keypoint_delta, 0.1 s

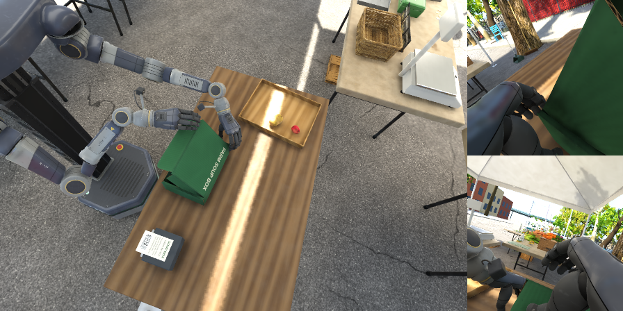R -110 771 528, 72 66 23, 70 -68 -23, 60, tips 15 10 125, 21 84 126, 4 84 126, -12 85 122, -28 87 109. L 34 939 522, -6 93 -37, -62 26 74, 59, tips 15 -10 124, 21 -83 125, 4 -84 125, -12 -84 122, -27 -86 109. Base. Camera 1015, 6 90 44, 100 -7 0

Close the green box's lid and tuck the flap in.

R500500500498504501504498499t500498499i500500500m500500500r500500500l500500500 L494505496498501508503500500t500500500i499500500m500500500r500500500l499501500 B500500500
